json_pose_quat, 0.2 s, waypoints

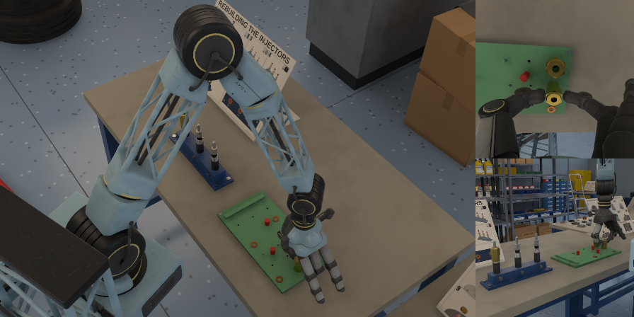R 421 -303 41, -2 -4 -100, -33 -94 5, 29, tips 0 -28 158, 30 125 157, 0 25 160, -30 119 162. Camera -392 -682 1434, 54 39 -74, 58 -81 0
{"arm": {"position": [0.421, -0.303, 0.041], "rotation": [0.022, 0.985, -0.168, -0.007], "gripper": 0.029, "thumb": [0.000, -0.028, 0.158], "index": [0.030, 0.125, 0.157], "middle": [0.000, 0.025, 0.160], "ring": [-0.030, 0.119, 0.162]}}

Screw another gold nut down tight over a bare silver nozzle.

{"arm": {"rotation": [0.023, 0.985, -0.173, -0.007], "gripper": 0.021, "thumb": [0.000, -0.024, 0.158], "middle": [0.000, 0.019, 0.160], "ring": [-0.030, 0.124, 0.157]}}
